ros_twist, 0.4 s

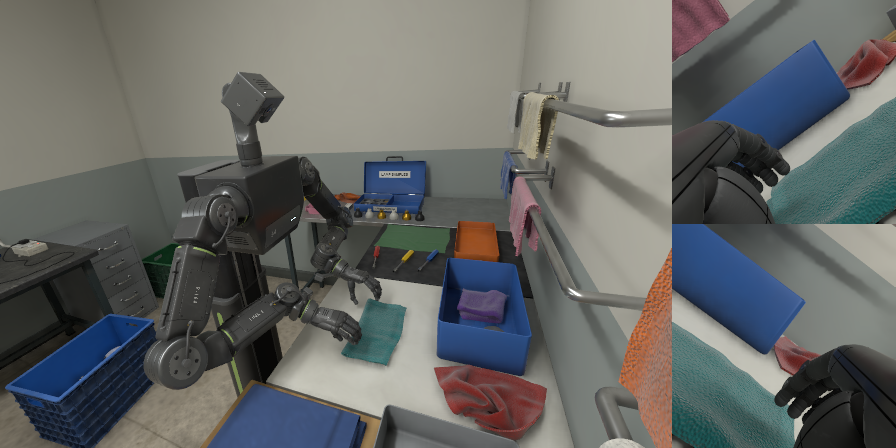R 346 -105 844, 41 14 -90, 91 0 41, 47, tips 13 8 104, 18 68 105, 3 67 105, -10 68 102, -23 70 92. L 344 66 844, 41 -14 -90, -91 0 -41, 66, tips 13 3 103, 18 -76 105, 4 -75 106, -10 -76 102, -23 -76 91. Base. Camera 618 -715 1447, -38 84 -38, 92 38 -9

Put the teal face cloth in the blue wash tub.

right_twist: {linear: {x: 0.000, y: -0.005, z: 0.032}, angular: {x: 0.00, y: 0.11, z: 0.00}}
right_gripper: {position: 0.044}
right_thumb: {thumb_x: -0.002, thumb_y: 0.003, thumb_z: 0.000}
right_index: {index_x: 0.000, index_y: 0.000, index_z: 0.000}
right_middle: {middle_x: 0.000, middle_y: 0.000, middle_z: 0.000}
right_ring: {ring_x: 0.000, ring_y: 0.000, ring_z: 0.000}
right_little: {little_x: 0.000, little_y: 0.000, little_z: 0.000}
left_twist: {linear: {x: -0.002, y: 0.004, z: 0.032}, angular: {x: 0.01, y: 0.10, z: 0.00}}
left_gripper: {position: 0.061}
left_thumb: {thumb_x: 0.000, thumb_y: 0.000, thumb_z: 0.000}
left_index: {index_x: 0.000, index_y: 0.000, index_z: 0.000}
left_middle: {middle_x: 0.000, middle_y: 0.000, middle_z: 0.000}
left_ring: {ring_x: 0.000, ring_y: 0.000, ring_z: 0.000}
left_little: {little_x: 0.000, little_y: 0.000, little_z: 0.000}
cmd_vel: {linear: {x: 0.000, y: 0.000}, angular: {z: 0.000}}
